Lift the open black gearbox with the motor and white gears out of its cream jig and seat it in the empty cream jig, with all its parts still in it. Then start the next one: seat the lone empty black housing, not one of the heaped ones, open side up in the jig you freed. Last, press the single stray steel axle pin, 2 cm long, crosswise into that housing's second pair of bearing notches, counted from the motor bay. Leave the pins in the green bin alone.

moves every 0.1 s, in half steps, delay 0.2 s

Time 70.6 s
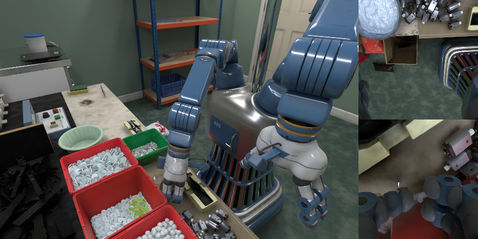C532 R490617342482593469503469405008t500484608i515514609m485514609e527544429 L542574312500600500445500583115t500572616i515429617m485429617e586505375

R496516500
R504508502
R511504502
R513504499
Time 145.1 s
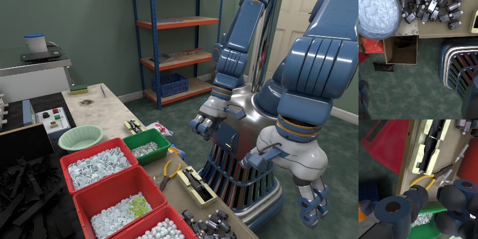C532 R519590376470591470436457436006t500499614i515527595m485528595e563500450 L542574312500600500445500583115t500572616i515429617m485429617e586505374

hold
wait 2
Rt500496502i500501503m500501503
Rt500479508i500508513m500507513
Rt500454509i500524523m500523523
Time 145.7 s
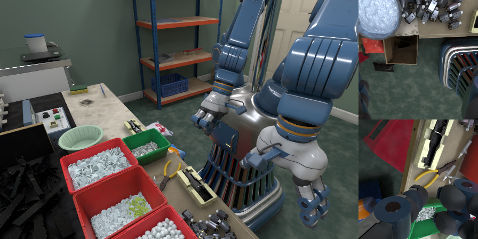C532 R519588379470591470436458436006t500499614i515527595m485528595e564497454 L542574312500600500445500583115t500572616i515429617m485429617e586505375

Rt500438502i500538520m500537520
Rt500444495i500537511m500537511
hold
Rt500480493
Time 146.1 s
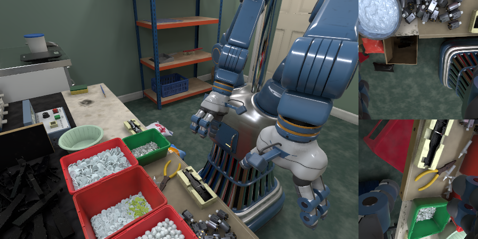C532 R519589379470591470436458436072t500457624i516552618m484552618e564498454 L542574312500600500445500583115t500572616i515429617m485429617e586505375

Ri500505499
hold
hold
hold
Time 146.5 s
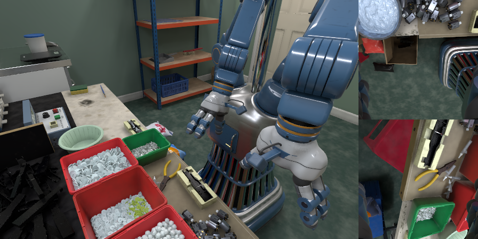C532 R519589379470591470436458436115t500429616i516570618m484570617e564498454 L542574312500600500445500583115t500572616i515429617m485429617e586505375

hold
hold
hold
hold
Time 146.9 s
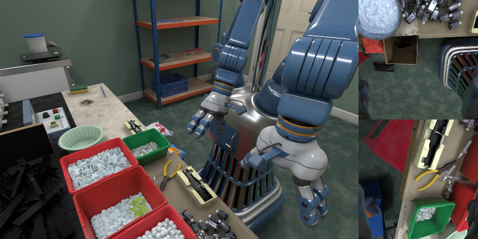C532 R519589379470591470436458436115t500428616i516571618m484570617e564498454 L542574312500600500445500583115t500572616i515429617m485429617e586505375

hold
hold
hold
hold
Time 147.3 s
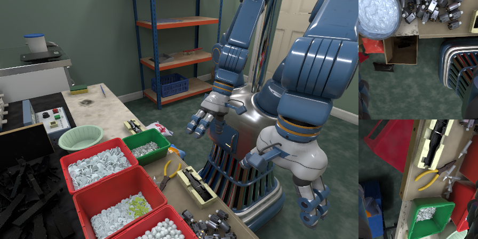C532 R519589379470591470436458436115t500428616i516571618m484570617e564498454 L542574312500600500445500583115t500572616i515429617m485429617e586505375

done
